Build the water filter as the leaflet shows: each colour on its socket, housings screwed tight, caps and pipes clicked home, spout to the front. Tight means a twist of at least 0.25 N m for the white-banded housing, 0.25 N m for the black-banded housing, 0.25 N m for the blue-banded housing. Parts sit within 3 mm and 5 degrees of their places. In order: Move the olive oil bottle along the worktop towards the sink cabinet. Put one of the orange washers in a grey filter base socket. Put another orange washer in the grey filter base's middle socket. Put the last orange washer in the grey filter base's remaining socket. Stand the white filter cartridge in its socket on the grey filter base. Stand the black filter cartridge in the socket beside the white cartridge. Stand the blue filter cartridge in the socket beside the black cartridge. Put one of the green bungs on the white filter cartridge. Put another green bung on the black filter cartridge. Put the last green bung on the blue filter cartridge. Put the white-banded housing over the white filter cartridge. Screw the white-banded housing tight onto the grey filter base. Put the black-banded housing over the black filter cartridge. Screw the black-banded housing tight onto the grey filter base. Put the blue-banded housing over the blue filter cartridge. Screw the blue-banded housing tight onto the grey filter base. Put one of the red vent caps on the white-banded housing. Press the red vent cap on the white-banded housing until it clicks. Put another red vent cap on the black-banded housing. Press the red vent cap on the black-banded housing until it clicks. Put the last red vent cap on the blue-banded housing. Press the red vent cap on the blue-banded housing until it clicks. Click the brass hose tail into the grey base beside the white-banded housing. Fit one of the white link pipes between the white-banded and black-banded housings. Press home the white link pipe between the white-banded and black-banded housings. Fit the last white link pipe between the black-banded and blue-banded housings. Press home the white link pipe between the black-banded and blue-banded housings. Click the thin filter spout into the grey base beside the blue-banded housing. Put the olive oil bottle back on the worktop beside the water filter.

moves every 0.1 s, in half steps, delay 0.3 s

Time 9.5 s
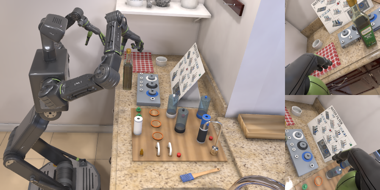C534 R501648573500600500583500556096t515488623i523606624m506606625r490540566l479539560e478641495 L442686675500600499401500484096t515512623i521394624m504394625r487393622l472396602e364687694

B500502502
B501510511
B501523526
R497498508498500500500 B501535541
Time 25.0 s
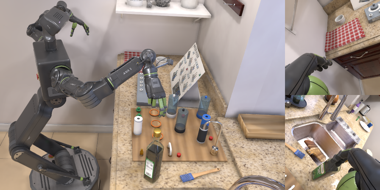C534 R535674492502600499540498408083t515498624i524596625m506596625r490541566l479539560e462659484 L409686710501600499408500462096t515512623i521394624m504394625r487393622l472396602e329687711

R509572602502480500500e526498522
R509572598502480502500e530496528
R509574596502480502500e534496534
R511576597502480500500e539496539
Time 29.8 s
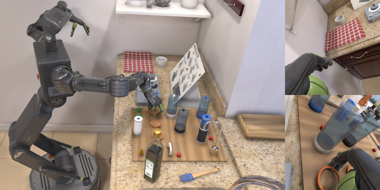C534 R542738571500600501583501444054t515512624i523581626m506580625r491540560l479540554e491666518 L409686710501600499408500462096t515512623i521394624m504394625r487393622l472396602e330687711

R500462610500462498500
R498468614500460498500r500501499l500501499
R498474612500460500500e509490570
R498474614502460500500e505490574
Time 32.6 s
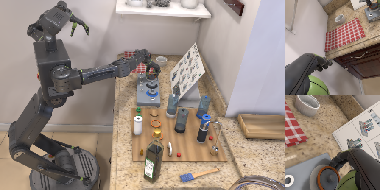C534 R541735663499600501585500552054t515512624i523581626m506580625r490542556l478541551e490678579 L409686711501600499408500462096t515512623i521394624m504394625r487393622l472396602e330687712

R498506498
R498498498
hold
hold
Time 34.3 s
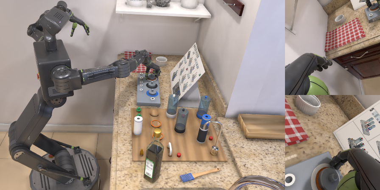C534 R541736663499600501585500552077t515500625i524592626m506592626r490541558l479540553e490679579 L409686711501600499408500462096t515512623i521394624m504394625r487393622l472396602e330687712

Rt500501500
Rr500500502l500500502
R500490496r500500502l500500502
R498470494500502500500r500500502
R495454482500506500500r500500502
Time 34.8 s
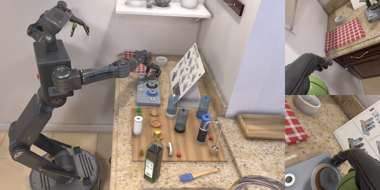C534 R541736663499600501585500552082t515498625i524595626m506596625r490541563l479539558e490679579 L409686711501600499408500462096t515512623i521394624m504394625r487393622l472396602e330687712

R487448461500510500500
R481450431500514500500
R477460401500518500500e520448406
R476472381500522500500
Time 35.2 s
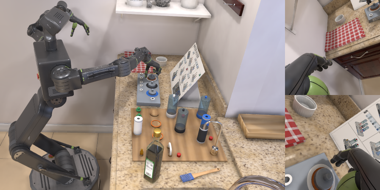C534 R540728659500600501587500549082t515498625i524595626m506596625r490541566l478539559e492673574 L409686711501600499408500462096t515512623i521394624m504394625r487393622l472396602e330687712

R477482373500524500500
R481492371500522502500
R485498371498522502500e495486394
R491502368498524502500e487488397
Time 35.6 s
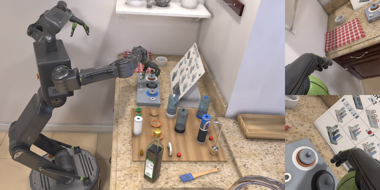C534 R535722636501600501594499534082t515498625i524595626m506596625r490541566l478539559e495664551 L409686710501600499408500462096t515512623i521394624m504394625r487393622l472396602e330687712

R495506370500522502500e481498399
R499510370500522502500e477510399
R503512371498522500500e471512404
R507514371498522500500e466516408
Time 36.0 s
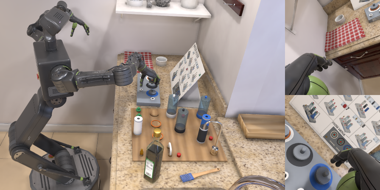C534 R533722608500600502598499518082t515498625i524595626m506596625r490541566l478539559e493662527 L409686711501600499408500462096t515512623i521394624m504394625r487393622l472396602e330687712

R511518371498524502500e460518411
R515518375500524502500
R519518376500522500500
R524520378498522500500
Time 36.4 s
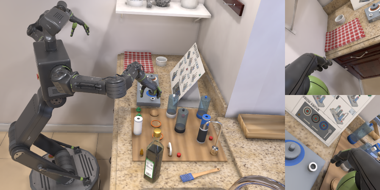C534 R535726580500600501600500500082t515498625i524595626m506596625r490541566l478539559e485666507 L409686711501600499408500462096t515512623i521394624m504394625r487393622l472396602e330687712

R526522390498520500500
R526522406500518500500
R521520432500514500500e478506477
R515516459498508500500e489502489
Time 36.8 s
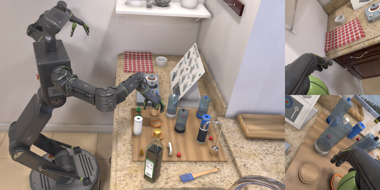C534 R539730557500600501599500486082t515498625i524595626m506596625r490541566l478539559e477671494 L409686710501600499408500462096t515512623i521394624m504394625r487393622l472396602e330687712

R507506483
hold
hold
hold
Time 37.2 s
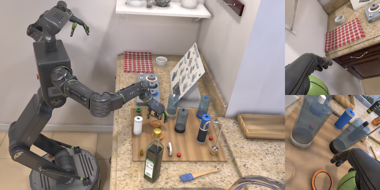C534 R543734543500600501597500477082t515498625i524595626m506596625r490541566l478539559e472674488 L409686710501600499408500462096t515512623i521394624m504394625r487393622l472396602e330687712

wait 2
R500498502
hold
R500498500
hold
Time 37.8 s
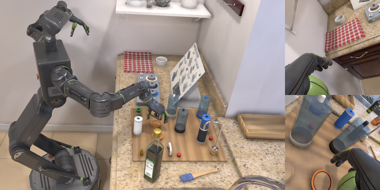C534 R543734544500600501597500477082t515498625i524595626m506596625r490541566l478539559e472674489 L409686710501600499408500462096t515512623i521394624m504394625r487393622l472396602e330687712

hold
R498516500502502498500t500504500i500497500m500495500
R498534502
R498538500t500504500i500497500m500495500
R500530500t500504500i500497500m500495500
R500518500t500504500i500497500m500495500
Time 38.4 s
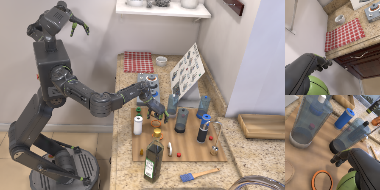C534 R543737544501600501597500477078t515501625i524594626m506593625r490541566l478539559e473675489 L409686710501600499408500462096t515512623i521394624m504394625r487393622l472396602e330687712

Rt500504500i500497500m500495500
Rt500504500i500497500m500495500
Rt500504500i500497500m500495500
Rt500504500i500497500m500495500
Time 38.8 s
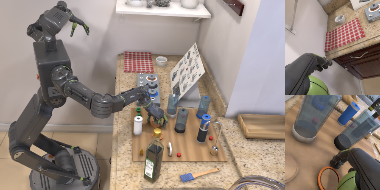C534 R544742544501600502597499477068t515505625i524590626m506587625r490541566l478539559e473676489 L409686710501600499408500462096t515512623i521394624m504394625r487393622l472396602e330687712

Rt500504500i500497500m500495500
Rt500504500i500497500m500495500
Rt500499500i500496500m501500500
Rm500501500
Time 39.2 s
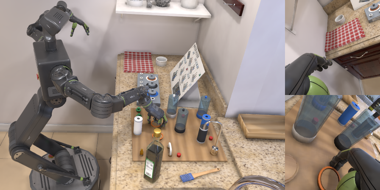C534 R543742544501600502597499477059t515510625i523586626m506581625r490541566l478539559e473676489 L409686710501600499408500462096t515512623i521394624m504394625r487393622l472396602e330687712

Ri500496500
Ri500496500
Ri500495500
Ri500500499m500499500
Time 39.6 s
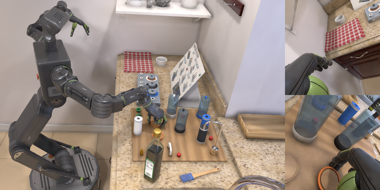C534 R543742544501600502597499477058t515509625i523581626m506581626r490541566l478539559e473676489 L409686710501600499408500462096t515512623i521394624m504394625r487393622l472396602e330687712

Rt500506499i500499499m500497499
Rt500511500i500497500m500495499r500500497l501501498
Rt500512499i500495500m500494499
Ri499494500r500500497l501501497
Rt501512499i499492499m500493499r500500497
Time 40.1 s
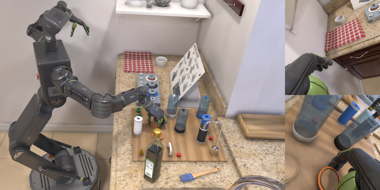C534 R543742544501600502597499477055t515510624i524581625m506580625r490541565l479539559e473676489 L409686710501600499408500462096t515512623i521394624m504394625r487393622l472396602e330687712

Rl500500498
R498496500r500500497l500500498
R498482502l500500498
R497466508r500501497l500501498
R486460529500498500500
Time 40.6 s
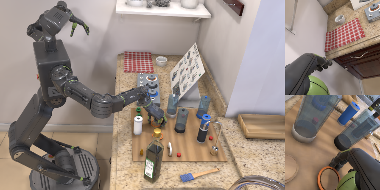C534 R543742544501600502597499477054t515511624i524580625m506579625r490541561l479540555e473676489 L409686710501600499408500462096t515512623i521394624m504394625r487393622l472396602e330687712

R478458554500494500500r500501498l500501498e515478519
R472458580500492500500e529468536
R469460600498492500500r499501498l500501498
R472464612498492500500
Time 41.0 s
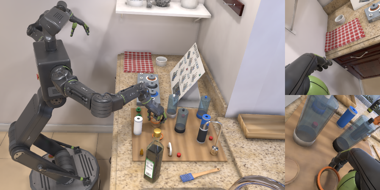C534 R541735549501600502597499478054t515511624i524579625m506579625r490541558l479541553e475673491 L409686710501600499408500462096t515512623i521394624m504394625r487393622l472396602e330687712

R476470616500492502500
R484472617502492502500e546470589
R488474617502490500500e541470595
R494478619500490500500e535476602
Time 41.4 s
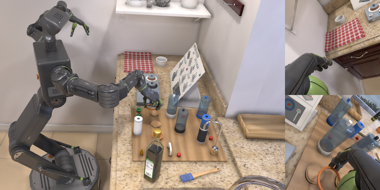C534 R535727571501600501599499484054t515511624i524579625m506579625r490542556l478542551e484667505 L409686710501600499408500462096t515512623i521394624m504394625r487393622l472396602e330687712

R498484620500492500500e532488610
R506490618500492500500e524494609
R512494617502490498500e516496609
R518504617502490498500
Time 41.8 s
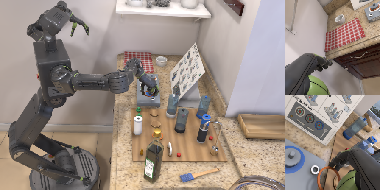C534 R533723597500600501600500491054t515511624i524579625m506579625r490542556l478542551e493662528 L409686711500600499408500462096t515512623i521394624m504394625r487393622l472396602e330687712

R524512611502492500500
R525526597500492500500
R523534575500492498500
R517538547
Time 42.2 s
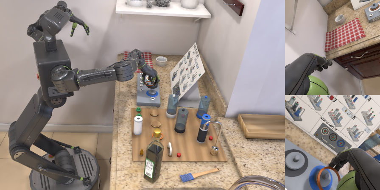C534 R536723624500600501600500497054t515511624i524579625m506579625r490542556l478542551e495663552 L409686711501600499408500462096t515512623i521394624m504394625r487393622l472396602e330687712

R512536521502496498500
R506522504
R502506496
hold
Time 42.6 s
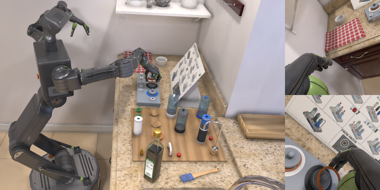C534 R540730639500600500600500502054t515511624i524579625m506579625r490542556l478542551e494670565 L409686711501600499408500462096t515512623i521394624m504394625r487393622l472396602e330687712

hold
hold
hold
hold
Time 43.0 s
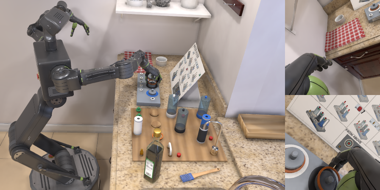C534 R541732640500600501600500503054t515511624i524579625m506579625r490542556l478542551e494671565 L409686711501600499408500462096t515512623i521394624m504394625r487393622l472396602e330687712

R500498494
hold
hold
hold
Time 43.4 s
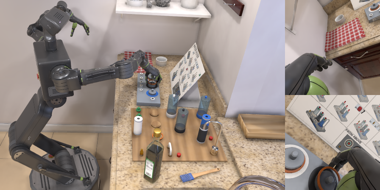C534 R541733639501600501600499503054t515511624i524579625m506579625r490542556l478542551e495671565 L409686711501600499408500462096t515512623i521394624m504394625r487393622l472396602e330687712

R498500498502500502500
R498504498
R498506496502500504500
R498508496e500502502
R500508498e498498504
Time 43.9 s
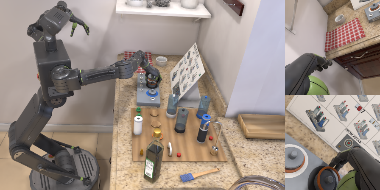C534 R541733639500600502600500503054t515511624i524579625m506579625r490542556l478542551e495672564 L409686711501600499408500462096t515512623i521394624m504394625r487393622l472396602e330687712

R500506498
R498506498
R498508498
R500508498
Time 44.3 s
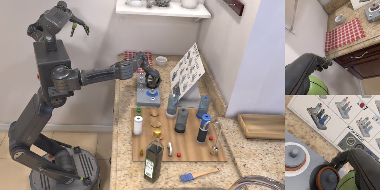C534 R541735639498600502600502503054t515511624i524579625m506579625r490542556l478542551e495672564 L409686711501600499408500462096t515512623i521394624m504394625r487393622l472396602e330687712

R500508496
R500498498
R498498496
hold
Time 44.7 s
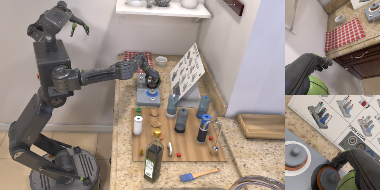C534 R541737640499600502600501503053t515510624i524579625m506578625r490542556l478542551e495673565 L409686711501600499408500462096t515512623i521394624m504394625r487393622l472396602e330687712

hold
hold
hold
Rt501511499i499494500m500495499r500501500
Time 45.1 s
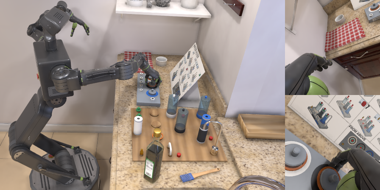C534 R541737639499600502600501503054t515510624i524579625m506578625r490542556l478542551e495673564 L409686711500600499408500462096t515512623i521394624m504394625r487393622l472396602e330687712

Rt500505500i500497500m500498500
Rt500499500i500501500m500501500r500499500
R500498498t500497500i500503500m500503500r500499500
Rt500496500i500505500m500505500
Rt500488500i500513500m500516500r500499502l500499501
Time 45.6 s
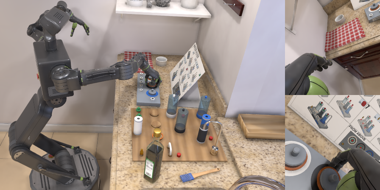C534 R541737639499600502600501503054t515510624i524579625m506579625r490543556l478542551e495673564 L409686711501600499408500462096t515512623i521394624m504394625r487393622l472396602e330687712

Ri500513500m500520500r500499506l501497503
Rt500493500m500519500r500499505l500498504
Rt500499500m500513499l501498504
Rm500501500r500500502l501499505
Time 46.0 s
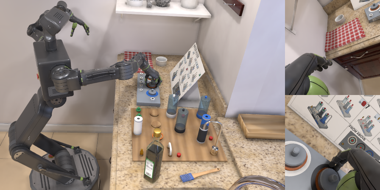C534 R541736639498600502600502503073t515501625i524590626m506588625r490541557l478541551e495673565 L409686711501600499408500462096t515512623i521394624m504394625r487393622l472396602e330687712

R498496496m500495500r500500502
R498482496502502500500m500493501r500500502l500501503
R498464494502504498500r500500502l500500501
R492454478500508498500r500500502l500500501
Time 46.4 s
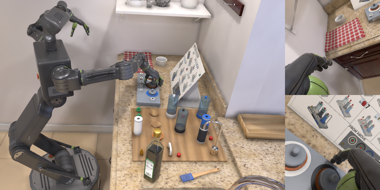C534 R541737639498600502600502503086t515498625i524595626m506602625r490541562l479539557e495673564 L409686711500600499408500462096t515512623i521394624m504394625r487393622l472396602e330687712

R487452459500512500500m500499500r500500502
R483456431500516500500
R477462405500520500500e501462424
R476472389500524502500
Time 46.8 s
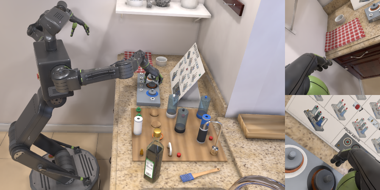C534 R540729637499600503600501498083t515498625i524595626m506596626r490540565l479539559e495668560 L409686711501600499408500462096t515512623i521394624m504394625r487393622l472396602e330687712

R480484383498524502500
R484492381498524500500
R488498381498524500500e486492409
R490502380498524502500e482496413
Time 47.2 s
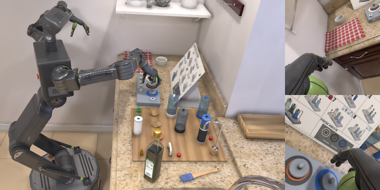C534 R535722616500600503598501482083t515498625i524595626m506596625r490540566l479539559e495662541 L409686711501600499408500462096t515512623i521394624m504394625r487393622l472396602e330687712

R494504382498526502500e478504413
R498508380500526500500e474514414
R502510380500524500500e468514414
R504512381498524500500e464516418
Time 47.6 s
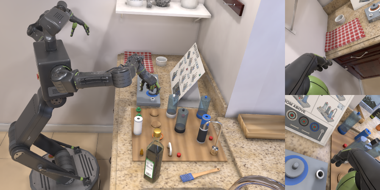C534 R533722591500600502594501465083t515498625i524595626m506596625r490540566l479539559e491662522 L409686711501600499408500462096t515512623i521394624m504394625r487393622l472396602e330687712

R508514381498524500500e463520426
R512516383498524500500e461522433
R516516385500524500500e460524439
R518518384500524500500e460522447
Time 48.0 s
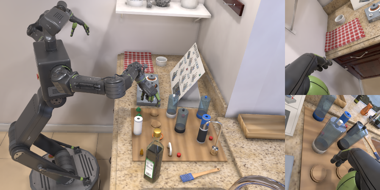C534 R534725565501600502585501448083t515498625i524595626m506596625r490540566l479539559e483666504 L409686710501600499408500462096t515512623i521394624m504394625r487393622l472396602e330687711

R522520386498524500500e463524452
R525520394498524500500e469522464
R525520404498522500500
R523518428500516500500
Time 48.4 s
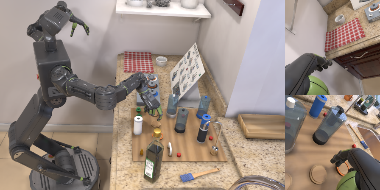C534 R538729539501600502575501433083t515498625i524595626m506596625r490540566l479539559e474671491 L409686710501600499408500462096t515512623i521394624m504394625r487393622l472396602e330687712

R517516453500512500500
R508510475
R503502492
hold
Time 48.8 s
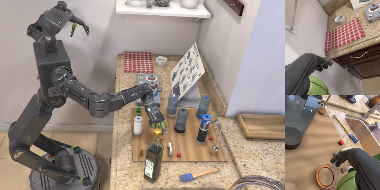C534 R543734521500600502564501423083t515498625i524595626m506596625r490540566l479539559e471674487 L409686710501600499408500462096t515512623i521394624m504394625r487393622l472396602e330687712

hold
hold
hold
hold
R498500502
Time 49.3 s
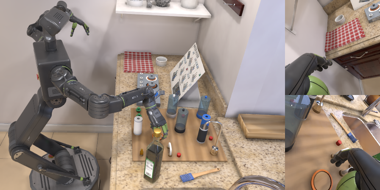C534 R544735519501600502563501422083t515498625i524595626m506596625r490540566l479539559e471674487 L409686710501600499408500462096t515512623i521394624m504394625r487393622l472396602e330687712

R498500504
hold
R500498500
hold
R500504500t500504500i500496500m500495500
R502518500
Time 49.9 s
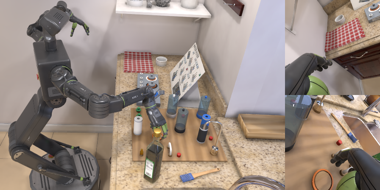C534 R544735519501600502563501422083t515498625i524595626m506596625r490540566l479539559e471674487 L409686710501600499408500462096t515512623i521394624m504394625r487393622l472396602e330687712

R504530500498500500500t500504500i500496500m500495500
R502532500t500504500i500496500m500495500
R500526500t500504500i500496500m500495500
Rt500504500i500496500m500495500
Rt500504500i500495500m500495500
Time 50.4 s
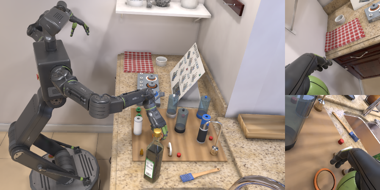C534 R544740519501600501563500422073t515502625i524591625m506590625r490540566l479539559e472676488 L409686710501600499408500462096t515512623i521394624m504394625r487393622l472396602e330687712

Rt500504500i500495500m500495500
Rt500504500i500495500m500495500
R500500500t500504500i500495500m500495500
Rt500504500i500495500m500495500
